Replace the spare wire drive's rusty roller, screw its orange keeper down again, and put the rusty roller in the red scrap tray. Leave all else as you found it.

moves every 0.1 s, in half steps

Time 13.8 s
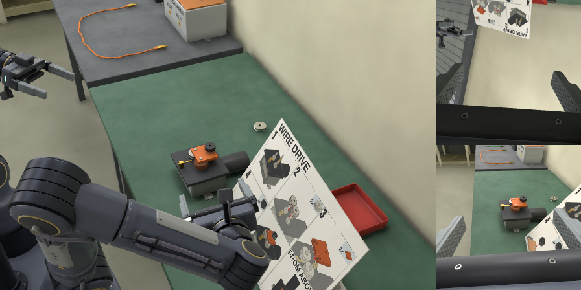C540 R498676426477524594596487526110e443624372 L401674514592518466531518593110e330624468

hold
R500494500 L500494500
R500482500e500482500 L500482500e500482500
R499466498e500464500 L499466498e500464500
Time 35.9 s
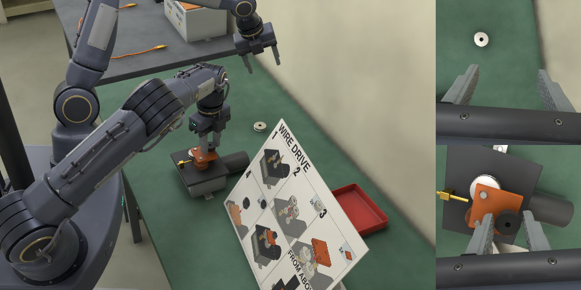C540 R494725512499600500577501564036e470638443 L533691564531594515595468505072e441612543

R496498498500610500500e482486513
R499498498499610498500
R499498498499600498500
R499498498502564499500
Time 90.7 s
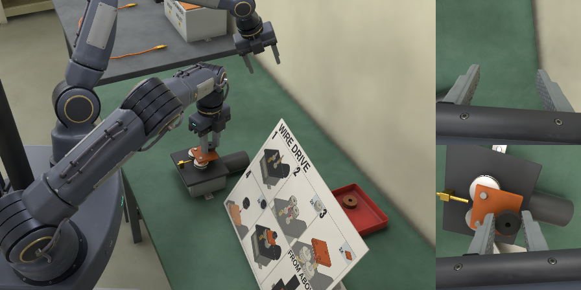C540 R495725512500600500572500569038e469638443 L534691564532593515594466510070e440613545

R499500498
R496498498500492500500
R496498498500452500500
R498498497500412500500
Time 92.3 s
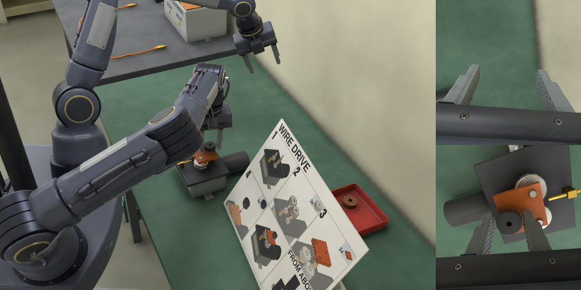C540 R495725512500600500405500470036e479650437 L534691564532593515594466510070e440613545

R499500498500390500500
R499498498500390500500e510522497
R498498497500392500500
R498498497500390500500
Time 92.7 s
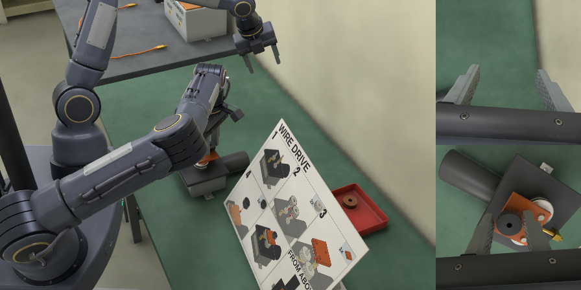C540 R495725512500600499457499410036e481654436 L534691564532593515594466510070e440613545

R497498500502390499500
R497498500503388500500e509522496
R498500497500388500500
R499498496500390500500 L498498497
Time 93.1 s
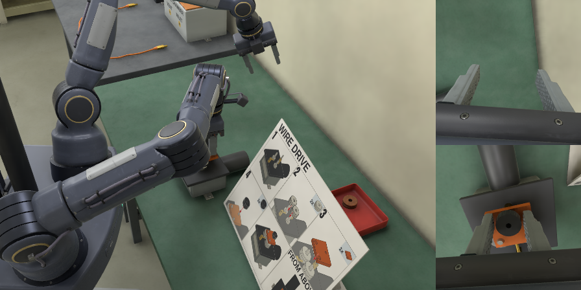C540 R495725512500600500537500407036e482657435 L534691564532593515594466510070e440613545

R497496500500390500500e506516501
R499498498500396500500
R499500498500436500500
hold
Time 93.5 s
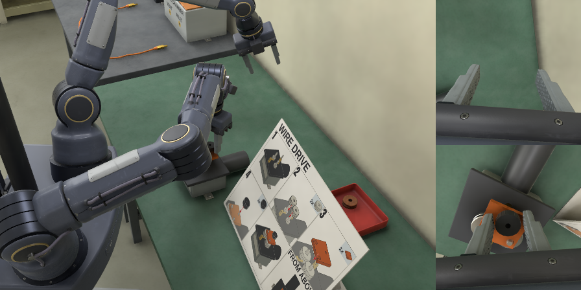C540 R495725512500600499583500444036e483659435 L534691564532593515594466510070e440613545

R496498498
hold
R498498497502500499464
R499498498
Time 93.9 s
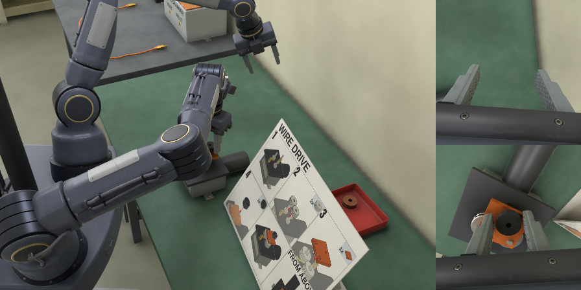C540 R495725512500600500583500444036e483659435 L534691564532593515594466510070e440613545

hold
hold
hold
hold
R499498498500508500500
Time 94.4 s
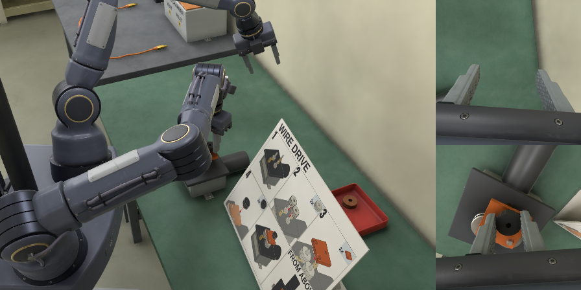C540 R495724512500600500583500444029e483659435 L534691564532593515594466510070e440613545

R499498498500546500500
R499498498500586500500e497496502
R499500498500606500500
R497500500500608500500
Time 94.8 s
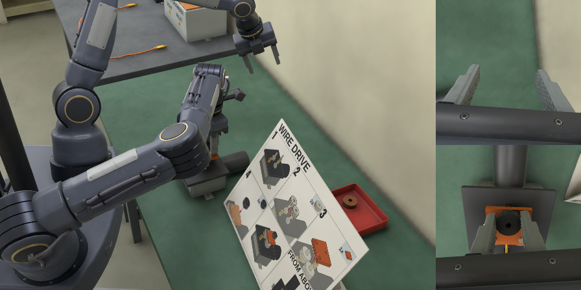C540 R495724512500600500552500415029e483658435 L534691564532593515594466510070e440613545

R497500500500610500500e495488504
R497500500500610500500
R497500500500610500500
R497500500500610500500e492488506
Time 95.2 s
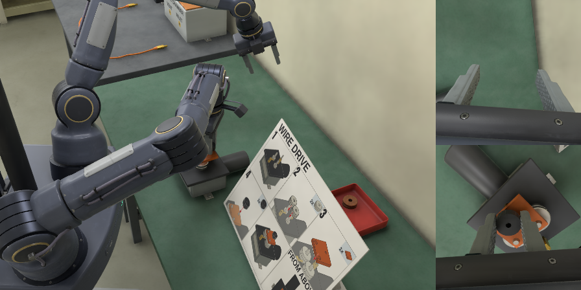C540 R495725512500600500463500407029e481654436 L534691564532593515594466510070e440613545

R497500500500608500500
R498500501500610500500
R498500501500610500500e492486509
R498500501500610500500
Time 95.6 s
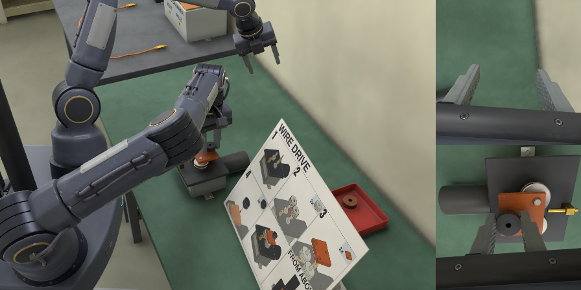C540 R495725512500600500411500454029e479651436 L534691564532593515594466510070e440613545

R498500501500610500500
R498500501500610500500e490488510
R500500503500610500500
R500500503500612500500
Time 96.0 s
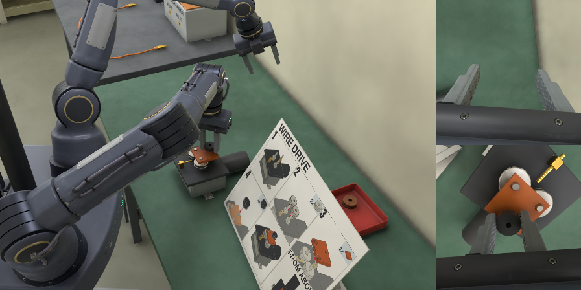C540 R494725512500600500410500543029e477647438 L534691564532593515594466510070e440613545

R501500502500612500500
R501500502500608500500e490488510
R501500502500608500500
R501500502500610500500
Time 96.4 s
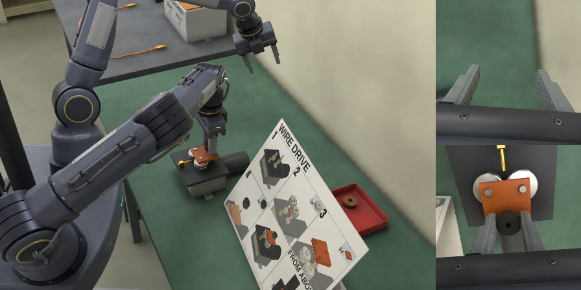C540 R494725512499600500470500595029e474643440 L534691564532593515594466510070e440613545

R501500502499612498500
R502500499499610498500e485488514
R502500499499612498500
R502500499499604498510
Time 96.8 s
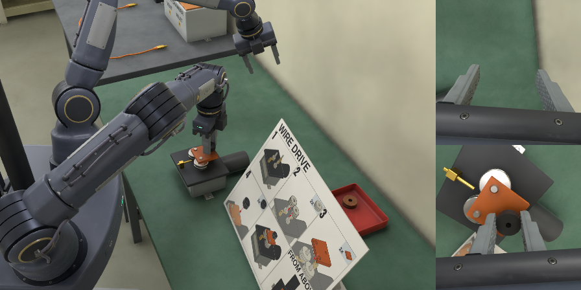C540 R494725512499600500550500586029e471639442 L534691564532593515594466510070e440613545

R502500499499564498507
R502500499499522498500
hold
R496498498500492500500
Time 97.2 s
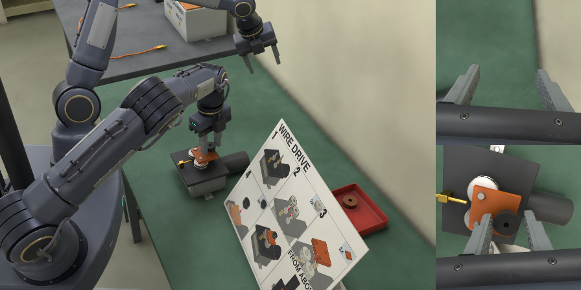C540 R495725512500600500573500569036e469638444 L534691564532593515594466510070e440613545

R495498496500454500500
R498498497500414500500e519518488
R500500497500392500500
R499500498500390500500
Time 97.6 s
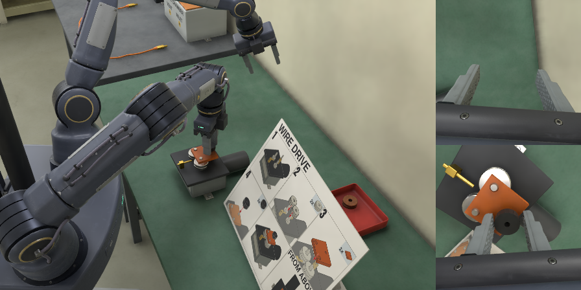C540 R495725512500600500528500596036e472640441 L534691564532593515594466510070e440613545

R496498498500390500500
R496498498500390500500e519522488
R498498497500388500500
R499500498500390500500
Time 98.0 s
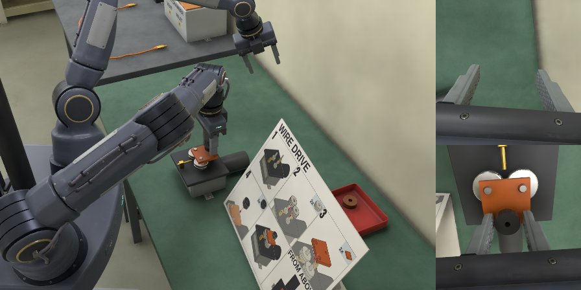C540 R495725512500600500449500586036e475644439 L534691564532593515594466510070e440613545

R499498498500390500500
R497498500500390500500e514524489
R498498497500390500500
R498500497500392500500
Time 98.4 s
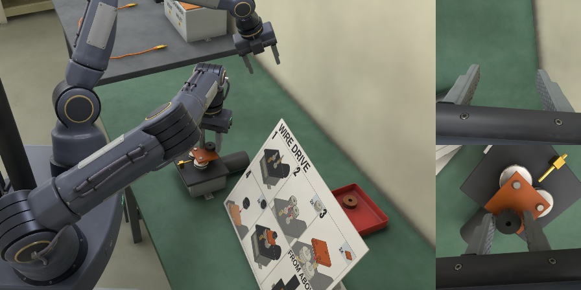C540 R495725512500600500402500521036e478649438 L534691564532593515594466510070e440613545

R499498498501388502500
R499500498501390502500e512522493
R498498497502390499500
R496498498502390499500
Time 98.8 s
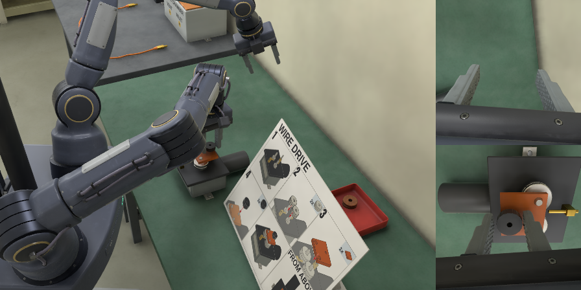C540 R495725512499600500418499442036e480652436 L534691564532593515594466510070e440613545

R497498500500390500500e508522497
R499500498500392500500
R499500498502388499500
R498498497502390499500
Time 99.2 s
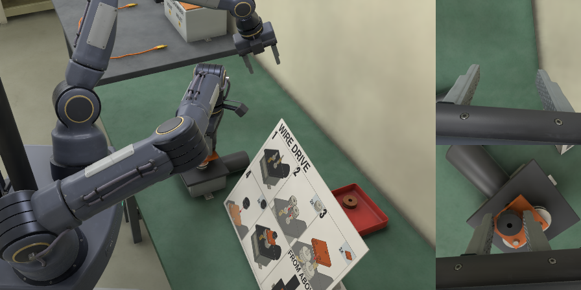C540 R495725512500600500476500403036e482655435 L534691564532593515594466510070e440613545

R496498498500388500500e507520500
R499498498500390500500
R499498498500390500500
R498498497500398500500e506518498
